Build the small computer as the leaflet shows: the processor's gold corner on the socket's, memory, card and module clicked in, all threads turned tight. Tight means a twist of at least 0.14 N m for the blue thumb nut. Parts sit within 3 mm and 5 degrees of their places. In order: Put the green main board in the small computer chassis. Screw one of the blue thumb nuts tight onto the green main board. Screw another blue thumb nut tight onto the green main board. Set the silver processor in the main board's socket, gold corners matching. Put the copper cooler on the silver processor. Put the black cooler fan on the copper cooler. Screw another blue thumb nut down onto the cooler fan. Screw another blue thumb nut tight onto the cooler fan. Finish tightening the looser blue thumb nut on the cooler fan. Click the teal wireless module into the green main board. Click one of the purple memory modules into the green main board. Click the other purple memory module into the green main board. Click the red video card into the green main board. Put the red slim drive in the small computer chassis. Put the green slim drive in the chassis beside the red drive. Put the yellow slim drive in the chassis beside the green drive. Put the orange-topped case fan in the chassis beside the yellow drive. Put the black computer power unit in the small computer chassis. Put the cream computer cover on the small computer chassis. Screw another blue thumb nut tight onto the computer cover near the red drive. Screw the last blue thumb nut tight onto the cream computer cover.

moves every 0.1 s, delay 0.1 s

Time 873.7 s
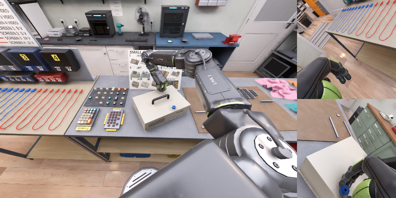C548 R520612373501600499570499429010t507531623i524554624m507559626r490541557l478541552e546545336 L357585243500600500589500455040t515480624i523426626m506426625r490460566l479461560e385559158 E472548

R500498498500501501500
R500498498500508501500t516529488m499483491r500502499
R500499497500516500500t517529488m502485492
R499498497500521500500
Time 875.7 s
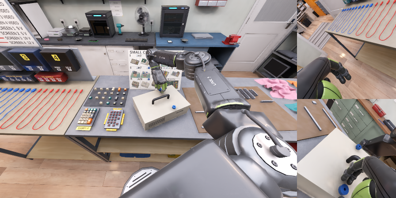C548 R519612373500600499544500410028t514525624i524568626m506568625r490540563l478539557e546548337 L357585243500600500589500455040t515480624i523426626m506426625r490460566l479461560e385559158 E472548

R502486499500499500500r500500502e499489500
R504475498500496500500
R507478496500491500500r500500501l500500501
R510488495500486500500r500500501
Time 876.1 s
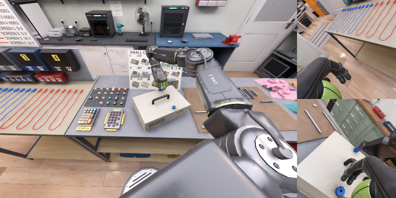C548 R520605373500600500548500412027t515526624i524568625m506568625r490541565l479539559e549542336 L357585243500600500589500455040t515480624i523426626m506426625r490460566l479461560e385559158 E472548

R511493495500483500500e510488498
R512494496500482500500e509486498
R512495495500482500500e511487497
R512495495500482500500
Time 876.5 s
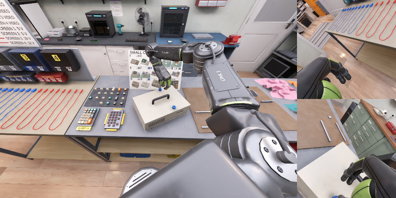C548 R525602371500600500569500428027t515526624i524568625m506568625r490541566l479539559e554536335 L357585243500600500589500455040t515480624i523426626m506426625r490460566l479461560e385559158 E472548

R512494495500483500500
R512494495500483500500
R512495494500482500500
R511495495500482500500
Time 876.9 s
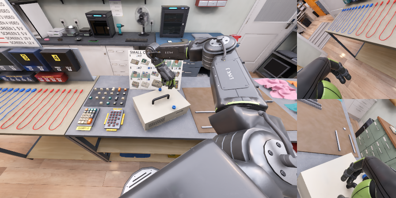C548 R529600369500600500586500449027t515526624i524568625m506568625r490541566l479539559e561533333 L357585243500600500589500455040t515480624i523426626m506426625r490460566l479461560e385559158 E472548

R511495495500483499500
R512495495500483499500
R512494495500482500500
R512494494500482500500
